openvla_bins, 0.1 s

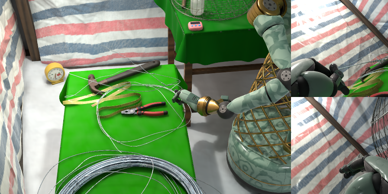R 222 -479 1637, -79 37 -48, -61 -55 57, 81, tips 13 -10 103, 18 89 104, 3 90 105. L 103 20 1467, -49 30 82, 71 68 17, 0, tips 31 -69 73, 17 -46 105, 4 -34 54. Camera 1110, -4 -74 -68

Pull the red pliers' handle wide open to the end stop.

128 128 128 128 128 128 255 128 128 128 128 128 128 128 128 128 128 130 134 120 137 134 0 128 128 128 128 128 128 128 128 128
